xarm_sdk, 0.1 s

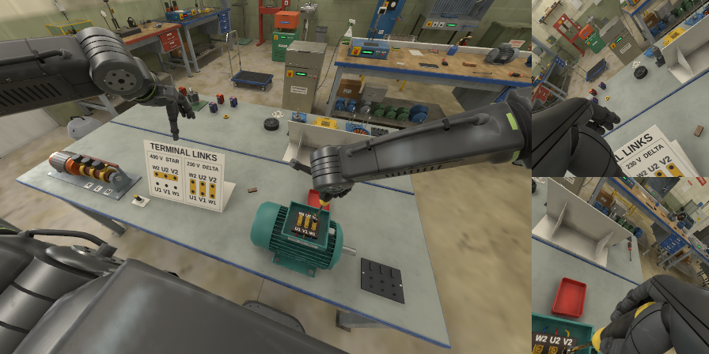R 452 -38 393, -2 1 -100, 90 -43 -3, 21, tips 14 21 104, 18 53 105, 4 56 104, -11 49 101, -23 52 92. L 444 372 527, 0 0 -100, -98 -21 0, 81, tips 13 10 103, 18 -89 104, 3 -90 105, -11 -90 102, -24 -88 86. Base. Camera 127 29 803, 61 21 -77, 33 -94 0
right.set_servo_cartesian([452.2, -37.5, 393.2, -178.5, -0.1, 64.8])
right.set_gripper_position(219)
right.move_thumb(14.4, 21.2, 104.0)
right.move_index(17.8, 52.8, 104.6)
right.move_middle(3.9, 56.3, 104.4)
right.move_ring(-11.0, 48.7, 101.2)
right.move_little(-22.8, 51.9, 91.8)
left.set_servo_cartesian([443.5, 371.8, 527.0, 179.9, 0.0, -77.9])
left.set_gripper_position(850)
left.move_thumb(12.6, 10.4, 103.3)
left.move_index(17.7, -89.0, 104.3)
left.move_middle(3.4, -89.5, 105.3)
left.move_ring(-10.5, -90.1, 102.1)
left.move_little(-23.7, -87.9, 85.7)
base.move(0.0, 0.0, 0.0)

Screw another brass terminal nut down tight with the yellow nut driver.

right.set_servo_cartesian([453.5, -38.7, 407.8, -179.2, 0.0, 64.7])
right.set_gripper_position(65)
right.move_thumb(15.8, 48.3, 93.5)
right.move_index(16.7, 42.2, 101.3)
right.move_middle(4.8, 43.4, 99.4)
right.move_ring(-10.6, 48.3, 101.3)
right.move_little(-22.8, 52.8, 91.8)
left.set_servo_cartesian([443.4, 371.4, 527.1, 179.9, 0.0, -77.9])
base.move(-0.1, 0.0, 0.0)
